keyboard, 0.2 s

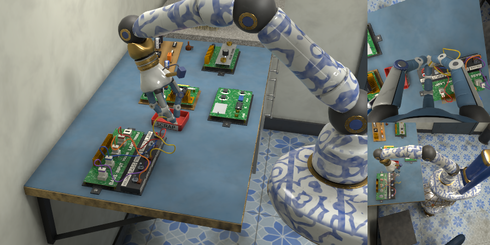R -29 701 1062, 39 90 -19, -81 23 -54, 13, tips 0 -12 147, 14 7 148, -14 6 147. Base. Camera 830, 0 56 83, 100 -1 0

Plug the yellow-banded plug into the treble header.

> a22 r2 w14 k4 q5 j6 x13 index -1 0 -1 middle 1 0 -1
